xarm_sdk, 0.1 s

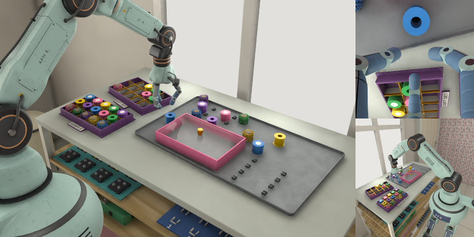R -12 -584 67, 1 -1 -100, 72 69 1, 43, tips 0 -30 147, 26 15 146, -26 15 147. Base. Camera -872 300 737, 57 -64 -52, -75 -66 -2
arm.set_servo_cartesian([-11.9, -583.8, 66.6, 179.6, 0.8, 133.7])
arm.set_gripper_position(260)
arm.move_thumb(0.0, -29.9, 146.6)
arm.move_index(25.5, 14.8, 146.5)
arm.move_middle(-25.9, 14.6, 146.8)
base.move(0.0, 0.0, 0.0)

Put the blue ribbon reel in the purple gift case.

arm.set_servo_cartesian([-45.3, -572.3, 66.6, 179.7, 0.5, 135.4])
arm.set_gripper_position(261)
arm.move_thumb(0.0, -29.5, 146.6)
arm.move_index(25.6, 14.9, 146.4)
arm.move_middle(-26.0, 14.5, 146.7)
base.move(-0.2, 0.0, 0.0)
